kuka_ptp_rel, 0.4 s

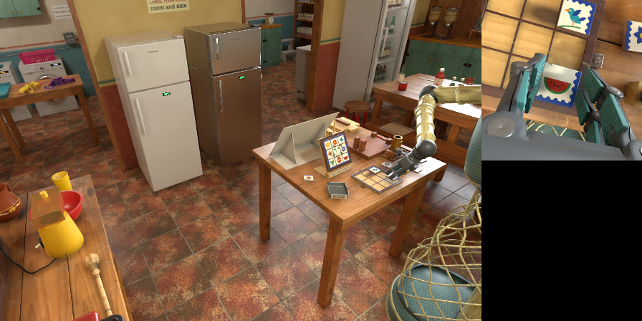R joints 73 22 65 133 32 94 128, 456 42 60, 48 -1 -88, -14 -99 -7, 51. Torso joints 833. Base. Camera -76 1477 1001, 68 -51 -53, -62 -78 -5

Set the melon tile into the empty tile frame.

PTP_REL {A1 -0.05, A2 -0.01, A3 -0.06, A4 -0.20, A5 -0.08, A6 -0.16, A7 -0.07}
GRIP(41.1)
